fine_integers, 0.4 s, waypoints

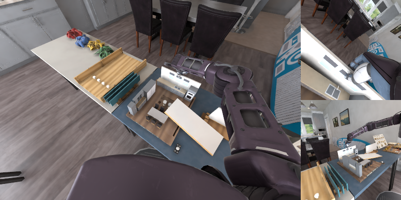R 663 -103 165, -2 -8 -100, 88 -47 2, 3, tips 12 31 104, 19 47 105, 7 47 105, -8 36 47, -18 35 43. Base. Head 10 58. Camera 120 10 672, 52 9 -85, 17 -98 0
66334,-10340,16492,26400,15912,-838,316,1249,3078,10405,1923,4653,10453,667,4656,10512,-836,3620,4695,-1808,3492,4257,0,0,0,1751,10115

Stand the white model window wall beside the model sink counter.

66327,-10366,16178,26334,15949,-861,47,1552,5010,9616,1778,3803,10154,457,3701,10005,-852,3602,4673,-1756,3454,4284,-2,-1,-3,1731,10115
